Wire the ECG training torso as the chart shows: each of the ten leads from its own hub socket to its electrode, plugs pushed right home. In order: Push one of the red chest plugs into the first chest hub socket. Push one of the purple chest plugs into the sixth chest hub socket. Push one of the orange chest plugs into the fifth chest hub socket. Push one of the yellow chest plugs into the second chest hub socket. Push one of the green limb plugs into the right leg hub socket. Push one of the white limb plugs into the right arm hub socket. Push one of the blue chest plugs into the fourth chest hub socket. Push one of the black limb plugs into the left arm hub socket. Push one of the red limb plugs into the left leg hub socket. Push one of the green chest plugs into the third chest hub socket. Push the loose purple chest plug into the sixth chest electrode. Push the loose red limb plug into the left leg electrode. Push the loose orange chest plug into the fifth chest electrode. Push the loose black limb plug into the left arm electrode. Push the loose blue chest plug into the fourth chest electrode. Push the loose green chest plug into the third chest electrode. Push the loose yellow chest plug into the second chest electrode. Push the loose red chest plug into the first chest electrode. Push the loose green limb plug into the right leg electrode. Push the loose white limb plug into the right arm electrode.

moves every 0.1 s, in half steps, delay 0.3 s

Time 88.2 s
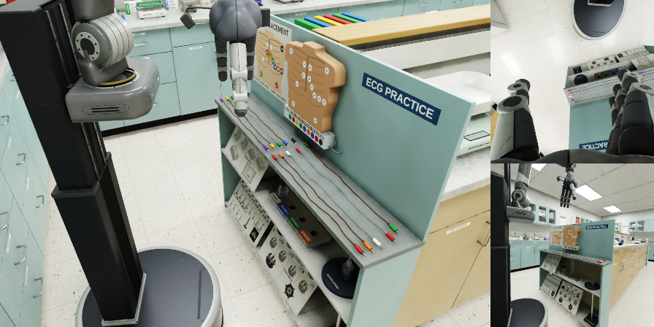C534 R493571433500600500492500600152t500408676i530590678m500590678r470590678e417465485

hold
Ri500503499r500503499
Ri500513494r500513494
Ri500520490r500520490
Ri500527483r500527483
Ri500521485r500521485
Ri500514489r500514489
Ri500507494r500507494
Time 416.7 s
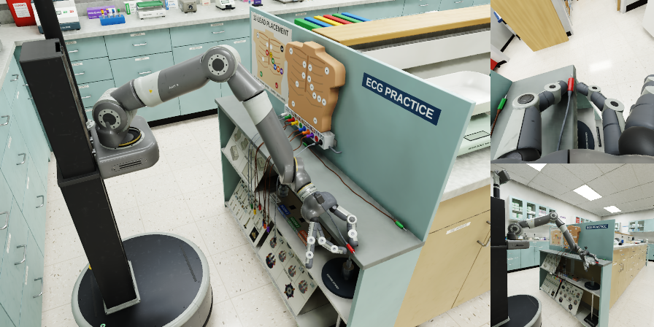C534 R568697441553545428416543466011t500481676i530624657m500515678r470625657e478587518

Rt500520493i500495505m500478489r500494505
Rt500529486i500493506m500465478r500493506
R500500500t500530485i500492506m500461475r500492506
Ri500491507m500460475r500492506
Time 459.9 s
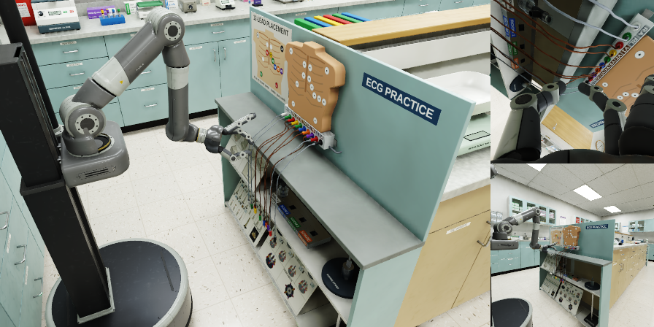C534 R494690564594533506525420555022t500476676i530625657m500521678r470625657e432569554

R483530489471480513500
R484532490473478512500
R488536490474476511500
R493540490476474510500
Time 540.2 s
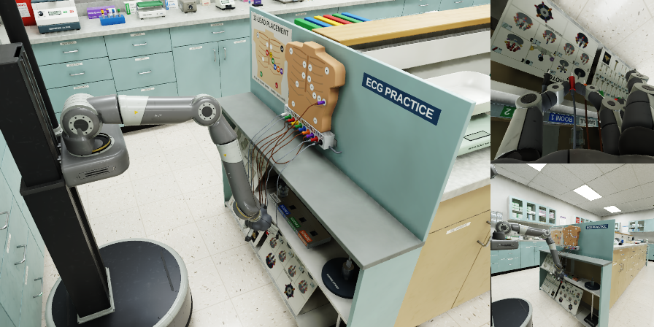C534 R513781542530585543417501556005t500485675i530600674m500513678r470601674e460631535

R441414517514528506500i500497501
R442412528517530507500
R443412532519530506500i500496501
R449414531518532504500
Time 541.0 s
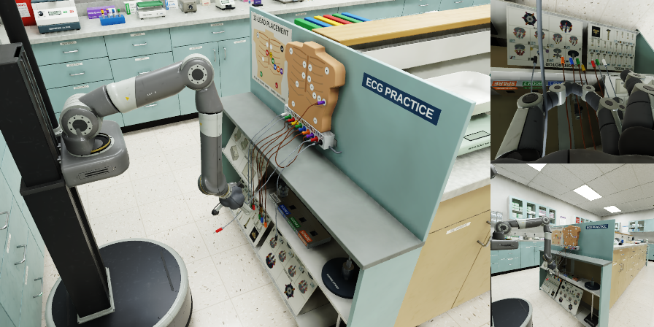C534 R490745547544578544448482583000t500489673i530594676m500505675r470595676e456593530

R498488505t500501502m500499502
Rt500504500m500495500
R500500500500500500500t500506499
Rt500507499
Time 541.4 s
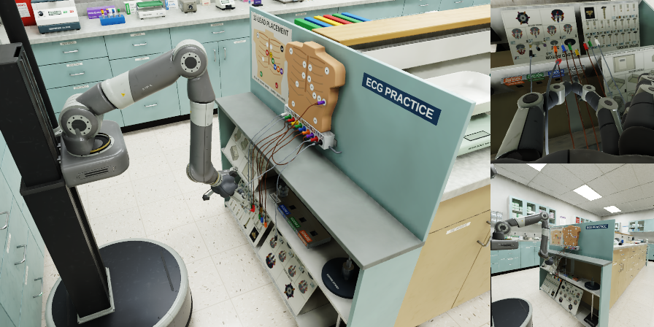C534 R488736550551574544460475588000t500487676i530623659m500508679r470622659e454587528

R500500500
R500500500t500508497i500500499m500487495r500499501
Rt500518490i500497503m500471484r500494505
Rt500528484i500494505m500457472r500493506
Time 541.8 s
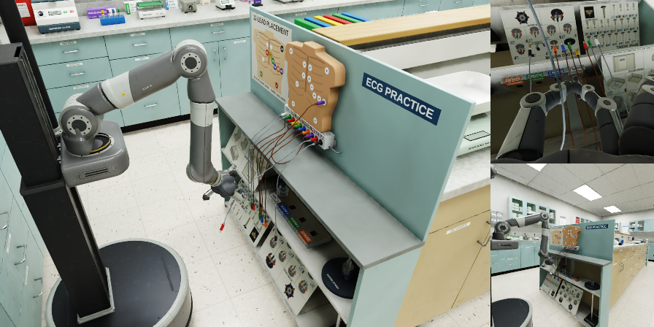C534 R488736550551574544460475588000t500489677i530624658m500508680r470624657e454587528

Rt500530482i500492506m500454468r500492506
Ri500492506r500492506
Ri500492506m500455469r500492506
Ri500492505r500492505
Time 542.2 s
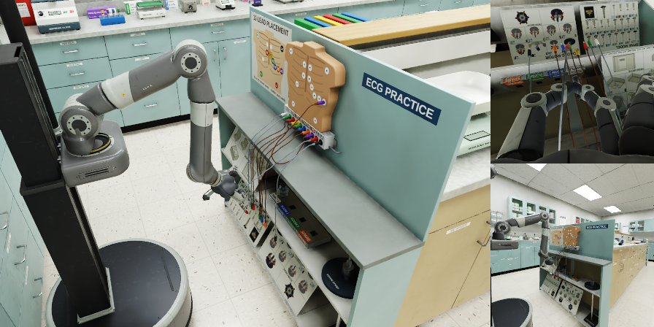C534 R488736550551574544460475588000t500491676i530617663m500507679r470618663e454587528

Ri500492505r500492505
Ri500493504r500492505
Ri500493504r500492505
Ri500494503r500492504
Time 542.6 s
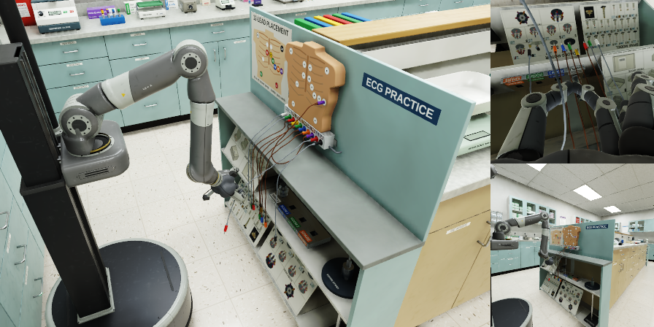C534 R488736550551574544460475588000t500491676i530607670m500507679r470607670e454587528

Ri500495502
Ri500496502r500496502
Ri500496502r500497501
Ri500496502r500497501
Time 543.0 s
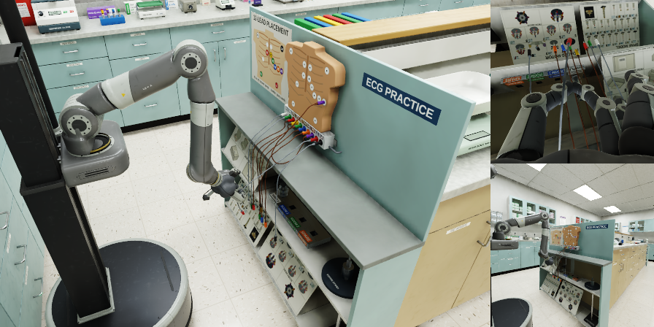C534 R488736550551574544460475588000t500491676i530599674m500507679r470598675e454587528

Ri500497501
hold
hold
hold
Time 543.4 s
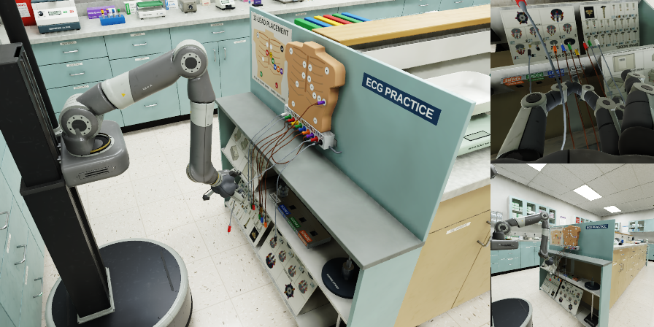C534 R488736550551574544460475588000t500491676i530594677m500507679r470594676e454587528

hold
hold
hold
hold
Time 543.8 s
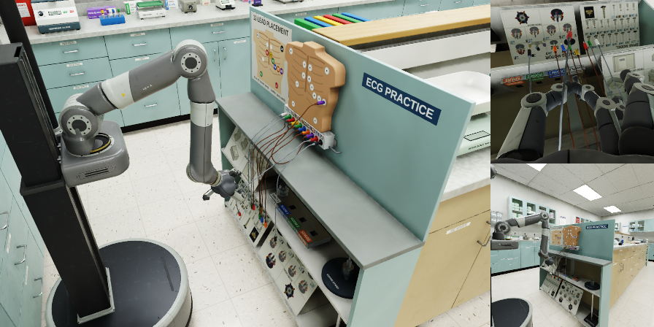C534 R488736550551574544460475588000t500491676i530594676m500507679r470594676e454587528

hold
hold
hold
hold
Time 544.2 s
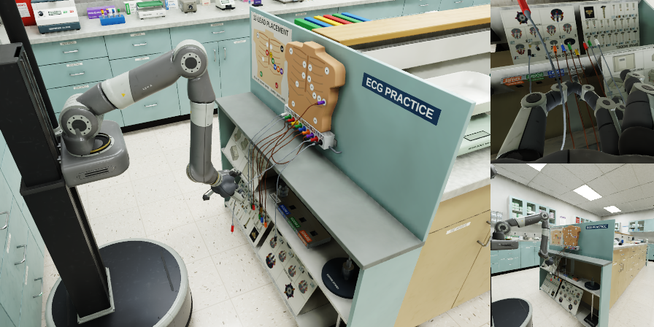C534 R488736550551574544460475588000t500491676i530594676m500507679r470594676e454587528

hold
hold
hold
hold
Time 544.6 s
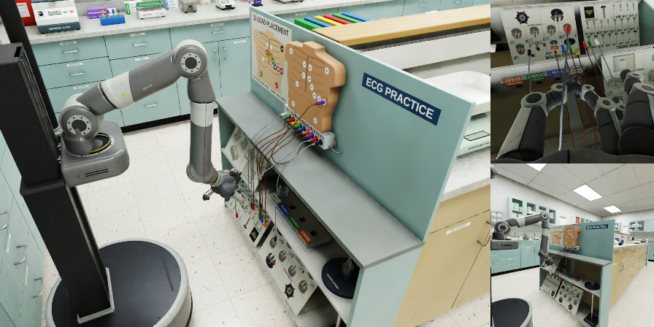C534 R488736550551574544460475588000t500491676i530594676m500507679r470594676e454587528

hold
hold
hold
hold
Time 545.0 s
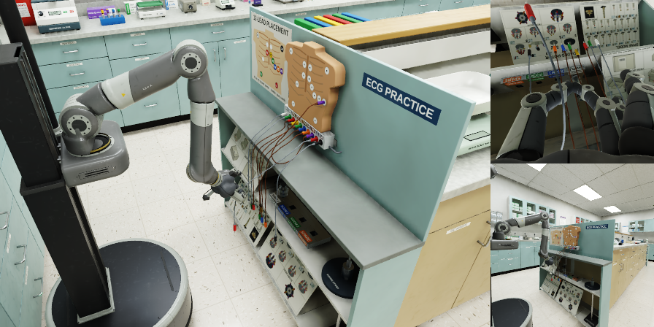C534 R488736550551574544460475588000t500491676i530594676m500507679r470594676e454587528

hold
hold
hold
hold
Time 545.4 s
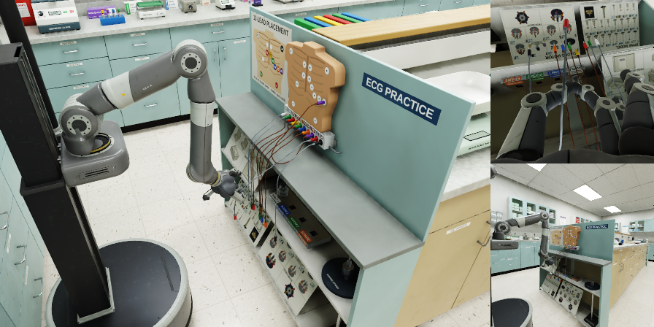C534 R488736550551574544460475588000t500491676i530594676m500507679r470594676e454587528

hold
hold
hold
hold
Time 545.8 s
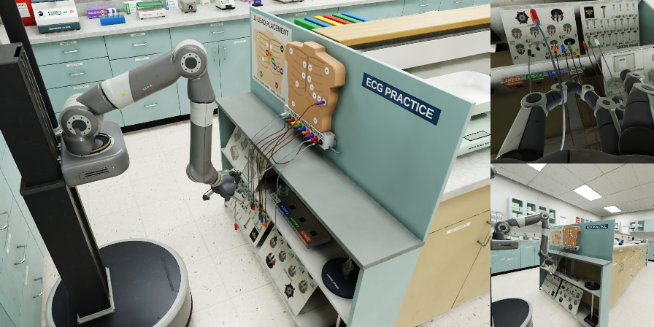C534 R488736550551574544460475588000t500491676i530594676m500507679r470594676e454587528

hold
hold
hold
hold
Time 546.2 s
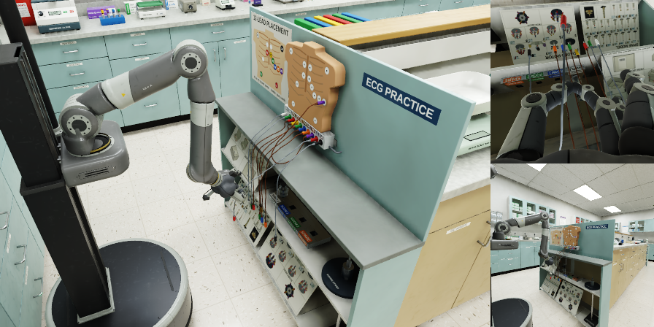C534 R488736550551574544460475588000t500491676i530594676m500507679r470594676e454587528

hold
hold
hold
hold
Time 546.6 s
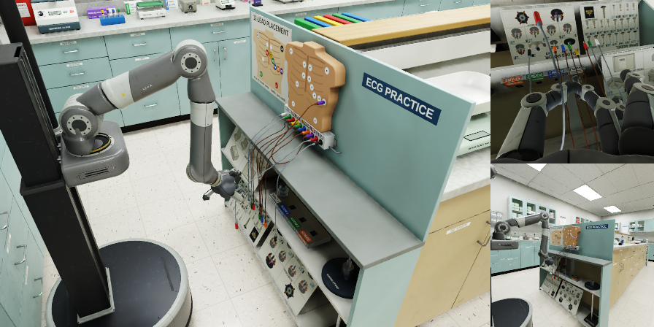C534 R488736550551574544460475588000t500491676i530594676m500507679r470594676e454587528

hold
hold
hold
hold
